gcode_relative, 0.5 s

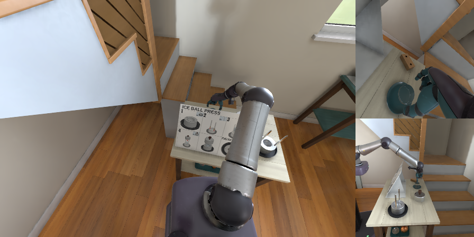R 683 -101 98, 0 0 -100, 37 93 0, 52, tips 15 1 125, 15 92 125, 6 44 74, -10 40 66, -21 39 60. Base. Camera 18 154 840, 60 1 -80, 2 -100 0

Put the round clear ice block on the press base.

G91 G1 X1.2 Y0.6 Z-25.8 A0.0 B0.1 C-1.0 S45.3
M100 (thumb) 0.0 3.1 -1.0
M100 (index) 0.0 -6.9 0.0
